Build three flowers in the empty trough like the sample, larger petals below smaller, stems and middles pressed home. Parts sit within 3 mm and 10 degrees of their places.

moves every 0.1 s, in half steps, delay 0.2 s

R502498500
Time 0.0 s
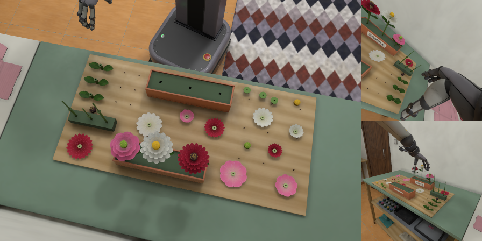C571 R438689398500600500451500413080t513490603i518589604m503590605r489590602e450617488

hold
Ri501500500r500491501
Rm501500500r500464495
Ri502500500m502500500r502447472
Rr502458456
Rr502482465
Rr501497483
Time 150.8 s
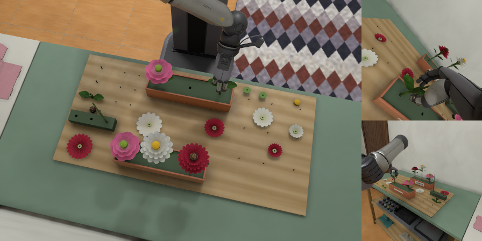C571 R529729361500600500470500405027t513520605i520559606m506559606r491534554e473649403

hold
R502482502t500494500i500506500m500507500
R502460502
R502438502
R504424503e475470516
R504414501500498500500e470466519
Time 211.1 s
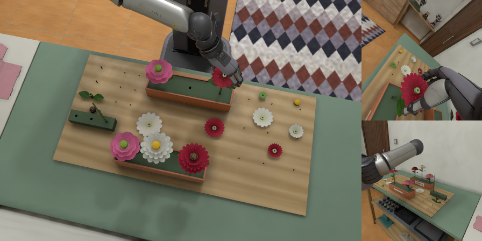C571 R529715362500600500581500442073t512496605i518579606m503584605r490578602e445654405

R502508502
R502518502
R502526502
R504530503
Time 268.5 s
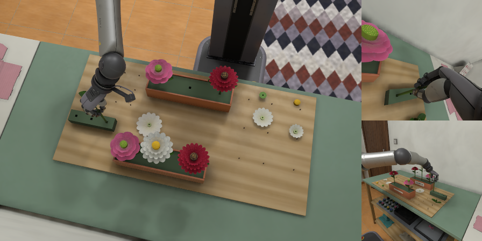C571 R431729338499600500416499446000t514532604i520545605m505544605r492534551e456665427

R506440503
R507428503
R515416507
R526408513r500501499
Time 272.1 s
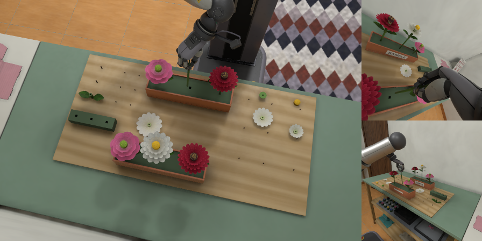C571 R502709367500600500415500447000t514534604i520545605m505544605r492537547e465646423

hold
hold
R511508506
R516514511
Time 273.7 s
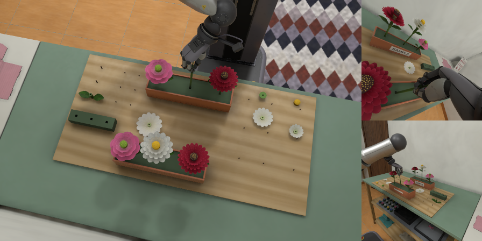C571 R505717370500600499415499447000t514535603i520545604m505543604r492537547e466648419

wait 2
R504498501
R504484501
R504474501e484506519
R504466503t499507498m499496498
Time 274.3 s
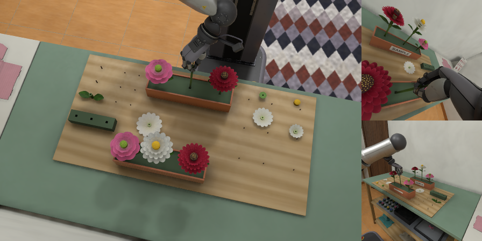C571 R505717370500600500415500447000t514535603i520545605m506543605r492537547e466647419

R505474505t499505499i499498500m499497499
R506482503i499498499
Rt499505498
R504494499t499506498i499497499m500496498
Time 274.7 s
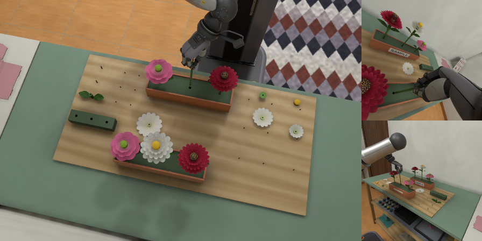C571 R505713370500600500415500447000t514535604i520545605m505543605r492537547e466646421

hold
hold
hold
R504500503
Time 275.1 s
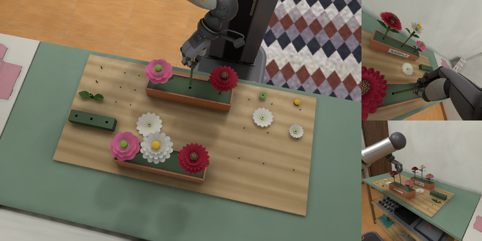C571 R505711370500600500415500447000t514535604i520545605m505543605r492537547e466646422

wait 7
R504500501
hold
hold
R504512499
R504522499
R504530499
R504528501
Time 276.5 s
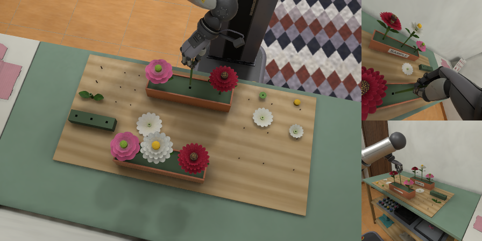C571 R505712369500600500415500447000t514535604i520545605m505543605r492537547e466646422

R504524503
R504520503
R504518501
R504516501
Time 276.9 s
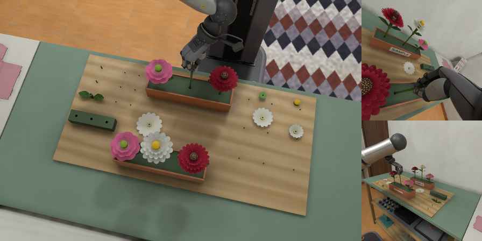C571 R505716369500600500415500447000t514535604i520545605m505543605r492537547e466647420

R504514501
R504510501
hold
hold
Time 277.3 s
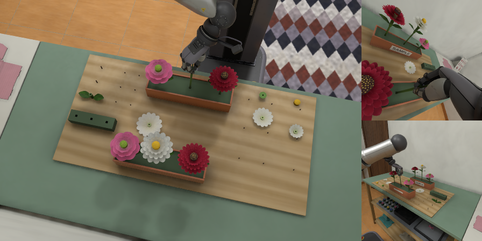C571 R505719369500600500415500447000t514535604i520545605m505543605r492537547e466648419

R504502503
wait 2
R502504498
R499506496
R495512493
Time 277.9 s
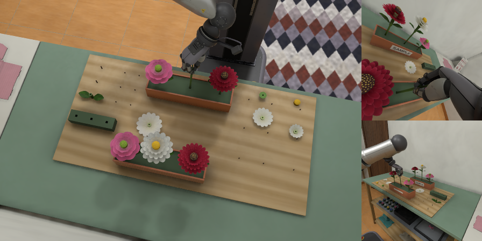C571 R505720369500600500415500447000t514535604i520545605m505543605r492537547e466649419

R493516493
R495520493
R499522496
R502524498
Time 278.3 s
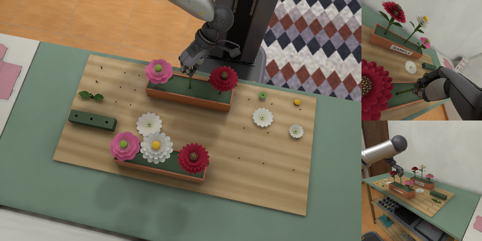C571 R504722368500600500415500447000t514534604i520544605m505542605r492537547e466649418

R504524501t500509497i499497499
R504524501t500510496m500497498e490526498
R504528501t500511496i499497499m500497499e490524498
R502528500m500497499
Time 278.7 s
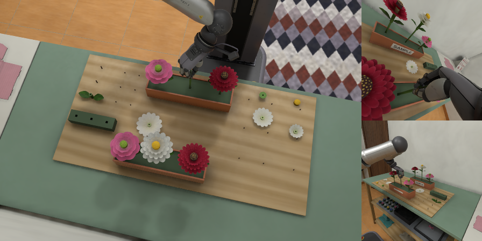C571 R503725368500600500415500447000t514533604i519543605m505541604r492537547e466651417

R502528500
hold
hold
R502526500t500508497
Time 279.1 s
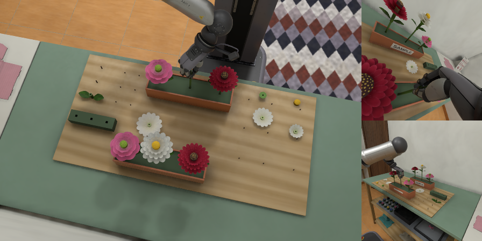C571 R503725368500600500415500447000t514533604i519542604m505540603r492537547e466652417

R502522500t500503499i500499500m500499500
R502504500t500499500i500501500m500501500
R504482501t500498500i500503500m500503500
R504456503t500498500i500504500m500504500
R506428503t500497500i500505500m500505500
R507408503t499488500i501512500m500515500r500499504e487478538
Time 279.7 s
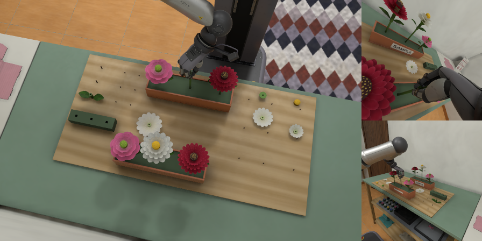C571 R503725367500600501415501447000t514531605i519544605m505541604r492537547e466651417

R507408505t499489499i500513500m500516500r500497505e487482538
R504410503500498500500t499493500m500512501r500498506e487484538
R494412501m500504501r500499504e486486542
R463428501500492500500i500501500r500500503e469506557
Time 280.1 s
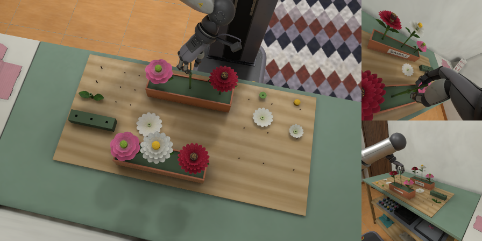C571 R503713367500600500415500447017t514523605i520553605m505553604r492536549e465646422

R426454502500490500500r500500502e449534576
R398496501500484500500e437562586
R386534501500482500500e437582586
R386560501500478502500e445592585
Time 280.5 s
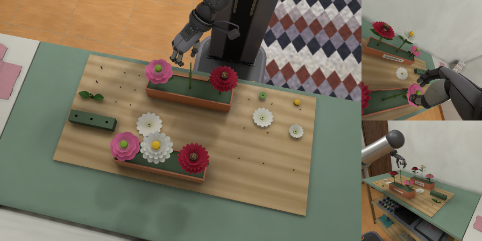C571 R498698367500600500417500444029t513519605i520560605m505560605r492534555e462645431

R388572501500478502500e456594581
R390574501500476502500e467594579
R389574503500474502500
R387576503500474502500
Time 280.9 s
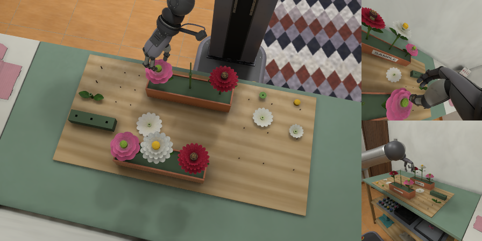C571 R477706367500600500424500434029t513519605i520560605m505560605r492534555e452658445

R387576503500474502500
R390576501500474500500
R390574501500474500500
R390574501500474502500
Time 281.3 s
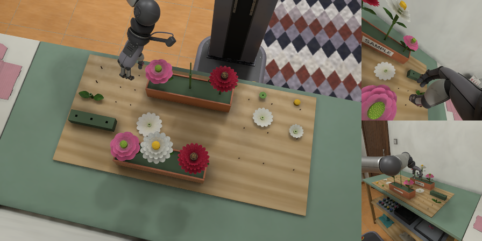C571 R458719366500600500435500424029t513519605i520560605m505560605r492534555e449672457

R389574503500476502500
R389574503500478502500
R393572504500480500500
R403568506498482500500
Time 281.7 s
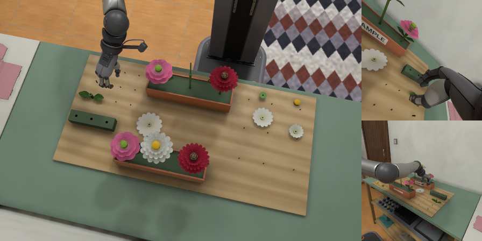C571 R438732366500600501448501415029t513519605i520560605m505560605r492534555e449678462

R418562505498484500500
R442552505
R469542504500494502500
R491526504
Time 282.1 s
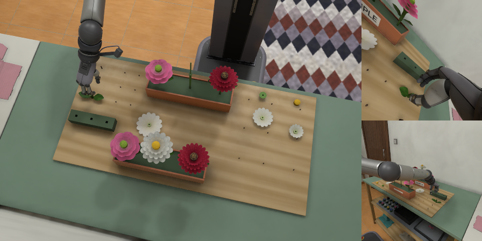C571 R420744366501600501458501409029t513519605i520560605m505560605r492534555e449676458

R503514507
hold
hold
R511500506
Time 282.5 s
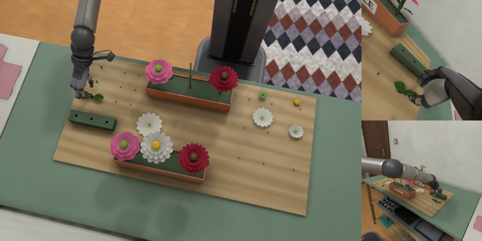C571 R415750366500600500460501408029t513519605i520560605m505560605r492534555e449675453

hold
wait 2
R509510506
R509522506
R509538506
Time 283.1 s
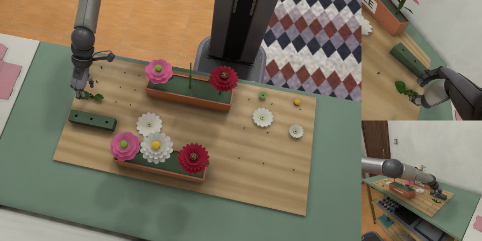C571 R415750366500600500460500408029t513519605i520560605m505560605r492534555e449675453

R511544506
R511540506
R511530506
R511516506
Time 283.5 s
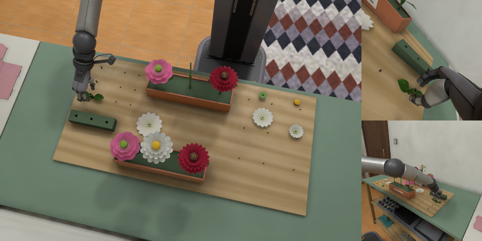C571 R414756365500600501460501408029t513519605i520560605m505560605r492534555e449675450

R513506507
R513500507
R513498507500500500500
hold
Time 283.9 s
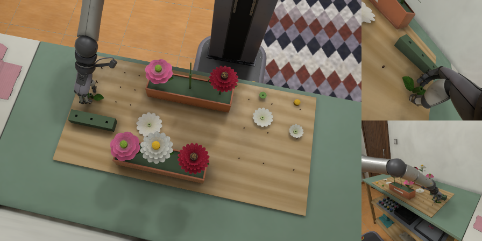C571 R414761365500600500460501408029t513519605i520560605m505560605r492534555e449675447

hold
hold
hold
hold
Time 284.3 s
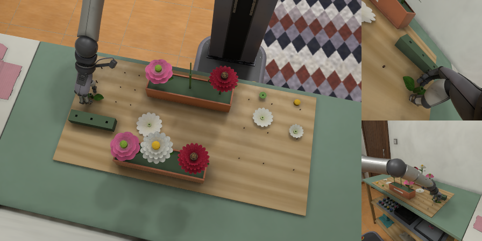C571 R414761365501600500461501408029t513519605i520560605m505560605r492534555e449675447

R511494508
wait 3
Rt500505500i500497501m500496500
Rt500506500m500495500
Rt500506500i500495500m500495500
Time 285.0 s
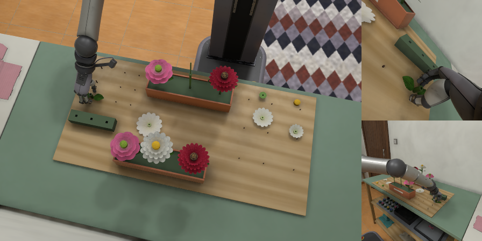C571 R414761365501600500461501408028t513519605i520560605m505560605r492534555e449676447

Rt500505500i500494500m500495500
Rt499505500i500494500m500495500
Rt499505500i500494500m500495500
Rt500506500i500494500m500495500
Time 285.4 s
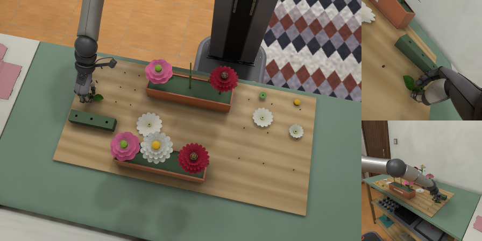C571 R414761365501600500461501408015t513526605i520554606m505553605r492534555e449676447

Rt500506500i500494500m500495500
R513496507t500501499i500493499m500494499
Rt500505499i500496500m500498499
Rt501510497i499498499m500497498r500500499
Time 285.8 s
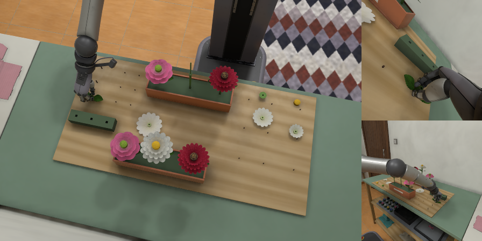C571 R414760365501600500461500408006t513529606i520547606m505549606r492534555e449675447

Rt501513496i499498498m500497498r500500497
Rt501511497m500496498
Ri499496498m500495497r500500498
R511494506t500509497r500500498
